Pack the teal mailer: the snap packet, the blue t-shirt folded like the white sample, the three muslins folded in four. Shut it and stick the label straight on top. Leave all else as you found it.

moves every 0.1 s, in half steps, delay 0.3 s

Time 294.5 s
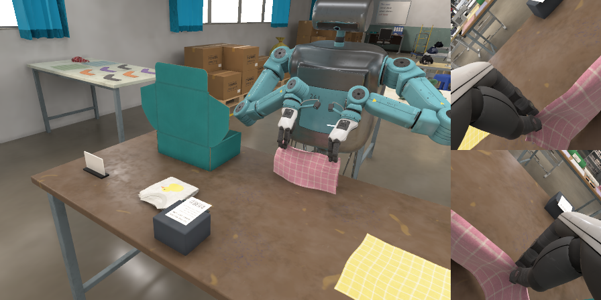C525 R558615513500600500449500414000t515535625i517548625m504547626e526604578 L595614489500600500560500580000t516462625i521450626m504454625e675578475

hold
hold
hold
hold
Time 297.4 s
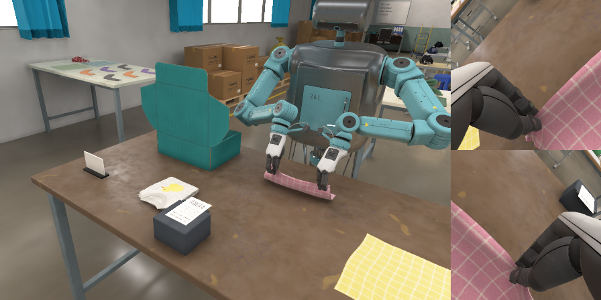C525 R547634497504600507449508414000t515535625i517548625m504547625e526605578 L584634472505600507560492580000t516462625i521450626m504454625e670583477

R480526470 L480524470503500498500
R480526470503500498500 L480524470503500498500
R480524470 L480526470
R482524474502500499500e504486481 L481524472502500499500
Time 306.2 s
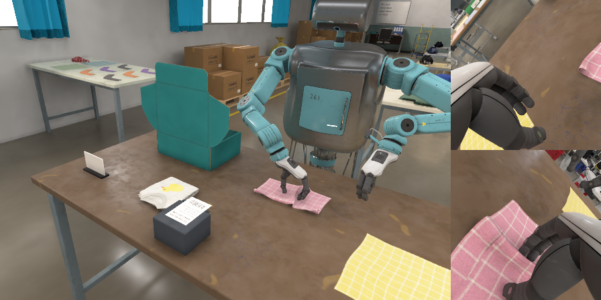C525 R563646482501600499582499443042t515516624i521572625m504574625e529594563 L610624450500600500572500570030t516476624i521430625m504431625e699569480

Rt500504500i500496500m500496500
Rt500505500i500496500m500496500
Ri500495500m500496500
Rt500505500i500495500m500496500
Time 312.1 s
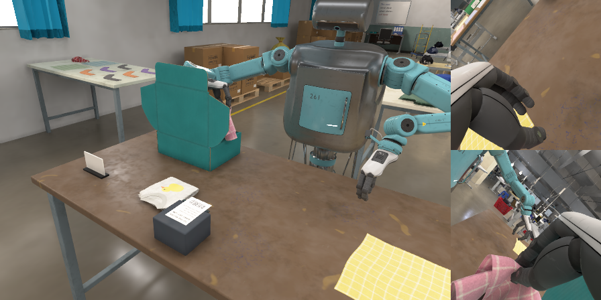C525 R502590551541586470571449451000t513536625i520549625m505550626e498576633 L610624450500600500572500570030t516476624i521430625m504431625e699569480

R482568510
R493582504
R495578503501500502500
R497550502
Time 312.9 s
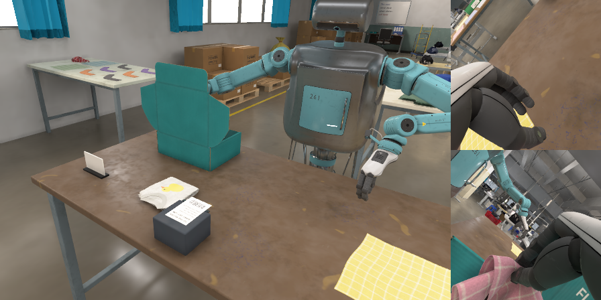C525 R489610559551578464564438455000t513536625i520549625m505550626e500584629 L610624450500600500572500570030t516476624i521430625m504431625e699569480

hold
hold
hold
hold
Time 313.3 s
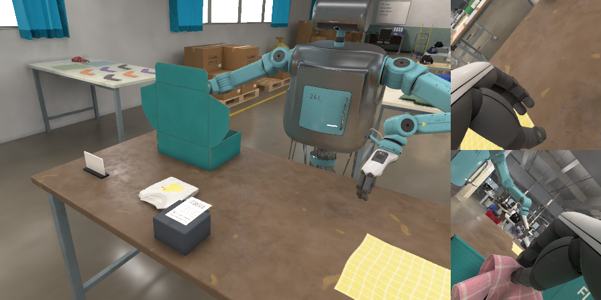C525 R489610559551579465565438455000t513536625i520549625m505550626e500584629 L610624450500600500572500570030t516476624i521430625m504431625e699569480

hold
hold
hold
hold
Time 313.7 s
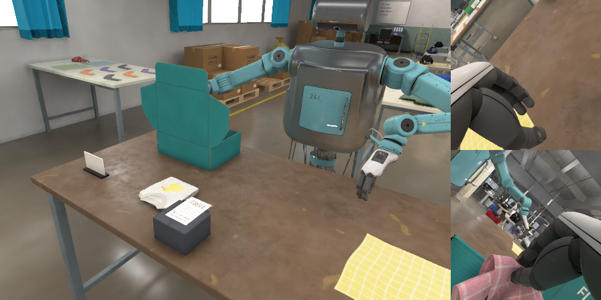C525 R489610559550579465565438455000t513536625i520549625m505550626e500584629 L610624450500600500572500570030t516476624i521430625m504431625e699569480

hold
hold
hold
hold
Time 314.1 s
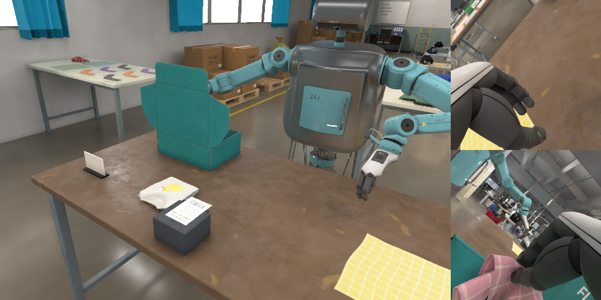C525 R489610559550579465565438455000t513536625i520549625m505550626e500584629 L610624450500600500572500570030t516476624i521430625m504431625e699569480

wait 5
R488510508501500502500
R477520516502500503500
R471526517504500507500
R472528516506500508500
R475526517507500510500
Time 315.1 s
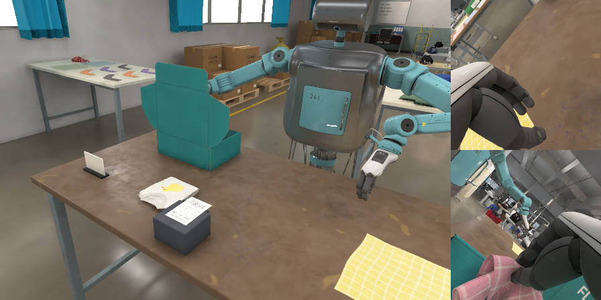C525 R488610560550579465565439455000t513536625i520549625m505550626e500584628 L610624450500600500572500570030t516476624i521430625m504431625e699569480

R476526518508500512500
R475526517509500513500
R475526517510500515500
R477526516510500515500
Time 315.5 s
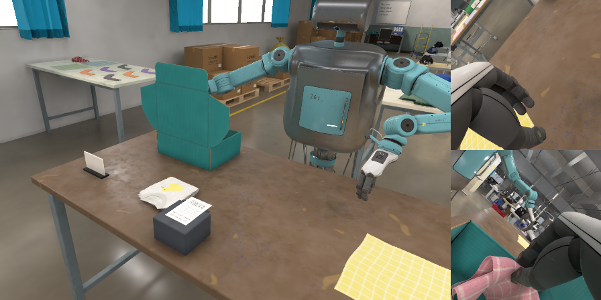C525 R482616564546583468568444453000t513536625i520549625m505550626e499583626 L610624450500600500572500570030t516476624i521430625m504431625e699569480

R478524515512500514500
R486514507507500510500
hold
R500502500
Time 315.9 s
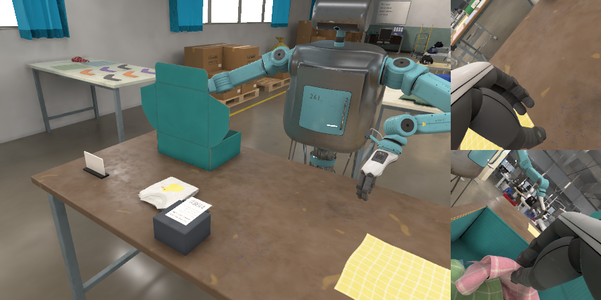C525 R477622567537589474573454449000t513536625i520549625m505550626e498582624 L610624450500600500572500570030t516476624i521430625m504431625e699569480

hold
hold
hold
hold
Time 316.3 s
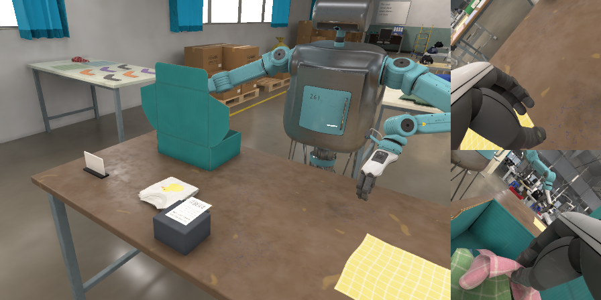C525 R475624569533591476575459448000t513536625i520549625m505550626e498582624 L610624450500600500572500570030t516476624i521430625m504431625e699569480

hold
R489510505506500506500
R480522509511500512500
R476528507512500518500
R476528504513500520500
R480526499513500520500
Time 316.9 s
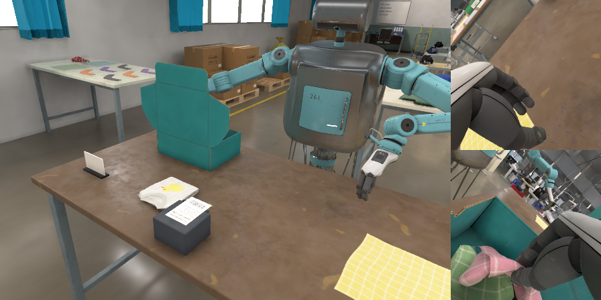C525 R474626569531593479576462447000t513536625i520549625m505550626e498581623 L610624450500600500572500570030t516476624i521430625m504431625e699569480

R482524495512500518500
R489516495508500512500
hold
hold
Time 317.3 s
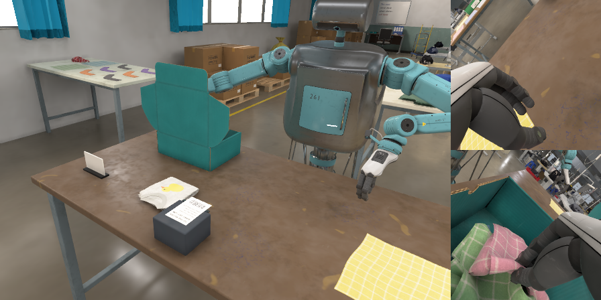C525 R468632570518598488580478444000t513536625i520549625m505550626e497581622 L610624450500600500572500570030t516476624i521430625m504431625e699569480

hold
R498500501504500507500
R497498502508500512500t503516495i500492497m500498498
R498498504509500513500t502503497i501505500m500508499
R498498504509500513500t502492499i501517501m500514500e497486521
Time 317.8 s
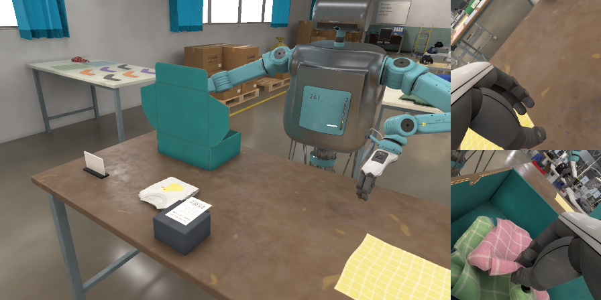C525 R467633570515598490581482444000t513536625i520549625m505550626e497581621 L610624450500600500572500570030t516476624i521430625m504431625e699569480

R497500502510500515500t502487500i500519501m500514500
R496498501510500515500i500517499m500513500
R497498502509500513500t500493500i500508499
R497498502509500513500t500498500i500502499m500504500
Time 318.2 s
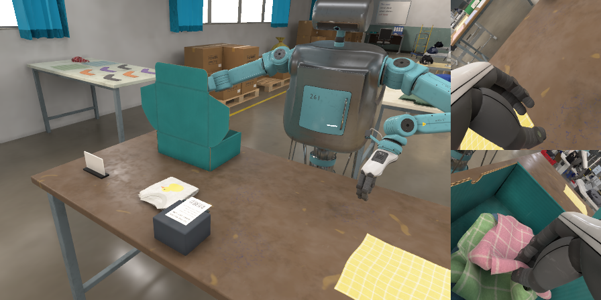C525 R467633571505600496582493443004t514536624i521554626m504557625e497579625 L610624450500600500572500570030t516476624i521430625m504431625e699569480

R497500502509500513500
R495500503509500513500
R492498506509500513500
R488498508509500513500
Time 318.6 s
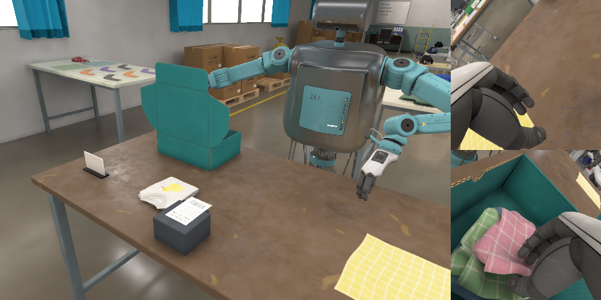C525 R465633571495600504582506443030t515524624i521570625m504569625e497577627 L610624450500600500572500570030t516476624i521430625m504431625e699569480

R487498509508500512500
R487498509508500512500
R487498509508500512500
R485498510508500512500
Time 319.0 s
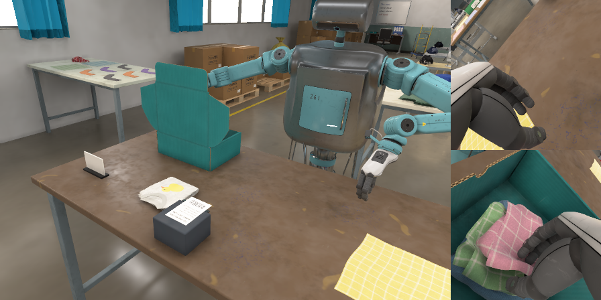C525 R463632573485598510581518444030t515524625i521569625m504570625e496576629 L610624450500600500572500570030t516476624i521430625m504431625e699569480

R485498510508500512500
R488492508507500510500
R496464505498500497500
R505432504489502483500
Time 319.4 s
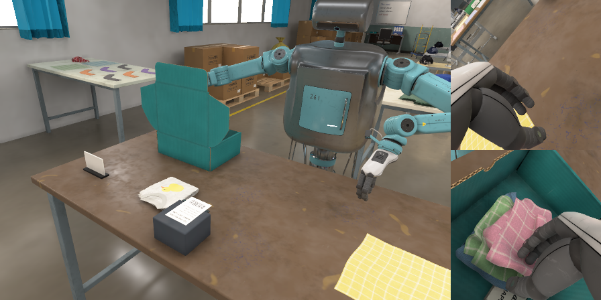C525 R460632575477596516579528445030t515524625i521569625m504570625e496574629 L610624450500600500572500570030t516476624i521430625m504431625e699569480

R517422500487506480500
R527426496486510483500
R531432496486514483500
R531432496485514481500
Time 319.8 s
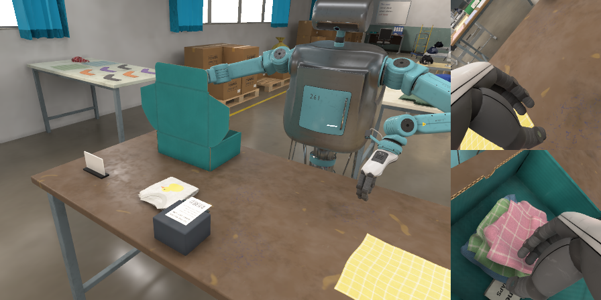C525 R459624576478596515579526444030t515524625i521569625m504570625e496572631 L610624450500600500572500570030t516476624i521430625m504431625e699569480

R533432495485514481500
R530438494488514482500
R518460498492508488500
hold
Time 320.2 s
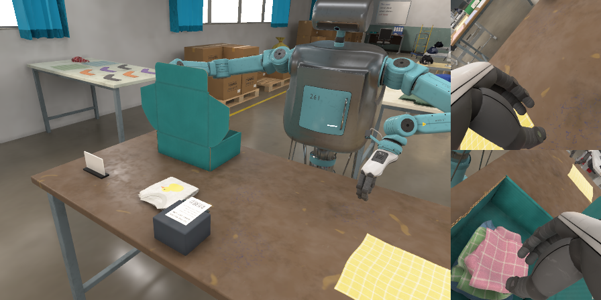C525 R466609575492599506576510436030t515524625i521569625m504570625e496567636 L610624450500600500572500570030t516476624i521430625m504431625e699569480

hold
R500502500
R500504500t500498500i500503500m500502500
R494522502500492500500t500493500i500507500m500507500
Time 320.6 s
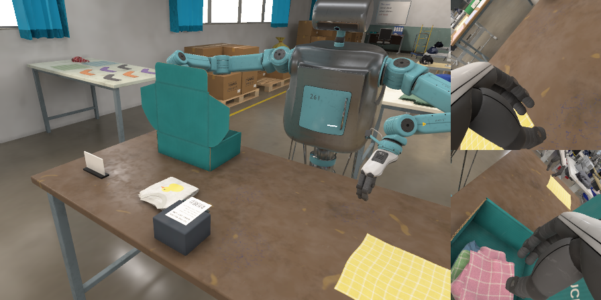C525 R470600574500600500572500431030t515524625i521569625m504570625e496563639 L610624450500600500572500570030t516476624i521430625m504431625e699569480

R486542505499482498500
R483552504499478498500
R485554506499478498500
R485554506499478498500
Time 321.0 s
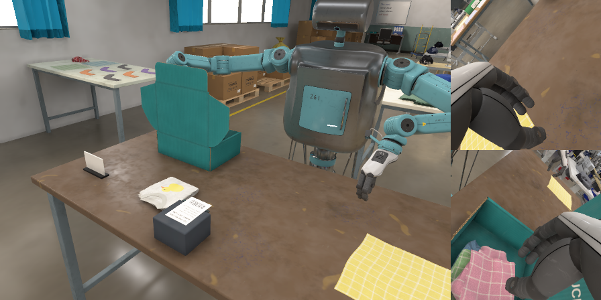C525 R470602574500600500574500432035t515522625i521572625m504572625e496564639 L610624450500600500572500570030t516476624i521430625m504431625e699569480

R485554506499478498500
R483554504500476500500
R486552505500478500500
R492548503500486500500
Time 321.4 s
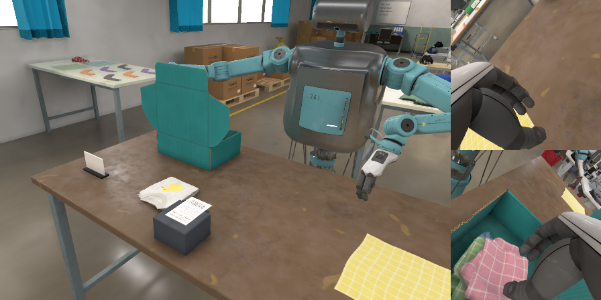C525 R466614575502600499584497445044t515517625i521576625m504577625e496571631 L610624450500600500572500570030t516476624i521430625m504431625e699569480

R497546502
R498544501
R500542500
R500532500
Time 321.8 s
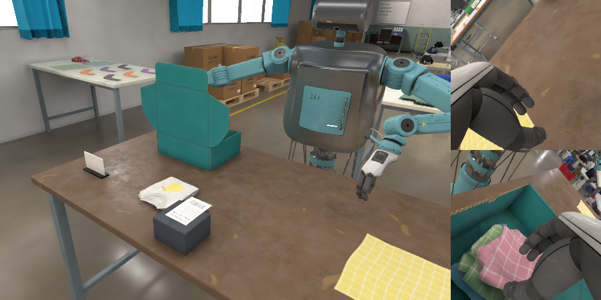C525 R464625576503600498591496458044t515517625i521576625m504577625e495575623 L610624450500600500572500570030t516476624i521430625m504431625e699569480

R500520500
R500514500
R500512500
R500508500
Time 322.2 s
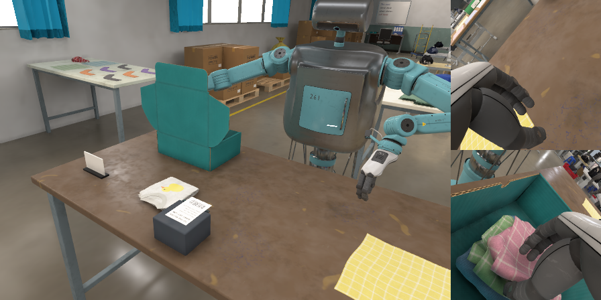C525 R464633576503600499591496458044t515517625i521576625m504577625e496578621 L610624450500600500572500570030t516476624i521430625m504431625e699569480

hold
hold
hold
hold
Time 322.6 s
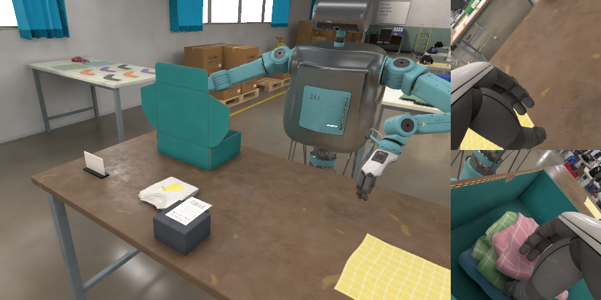C525 R464636576503600499591497458044t515517625i521576625m504577625e496579620 L610624450500600500572500570030t516476624i521430625m504431625e699569480

R502500499t500506500i500496500m500496500
R503500498t500507500m500495500
R506500498499500498500i500496500
R508500497t500505500i500496500m500495500e499494506
R505500497t500505500i500496500m500495500
R505498497499500498500i500496500m500495500
R507500496t500505500i500496500m500495500
